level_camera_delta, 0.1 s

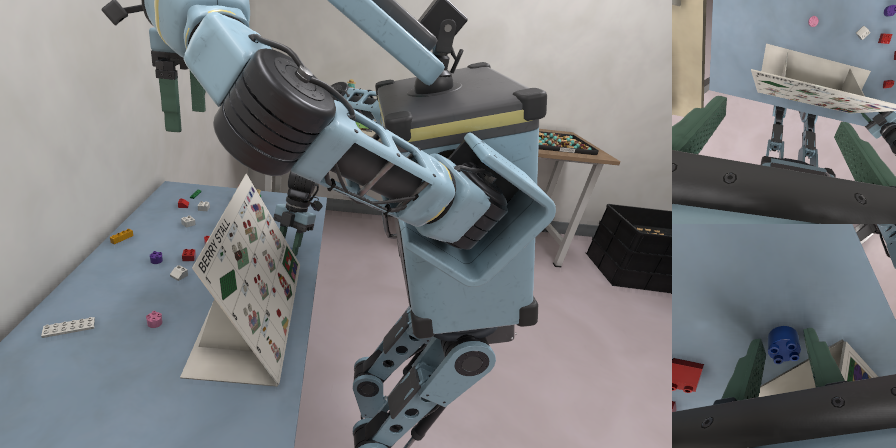R -79 660 1052, -14 96 -25, 86 0 -51, 40. L -213 180 655, 0 100 0, 1 0 100, 110. Base. Camera 681, 5 47 88, 100 -9 0

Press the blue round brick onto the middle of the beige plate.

R500500500500500500460 L500500500 B500500500
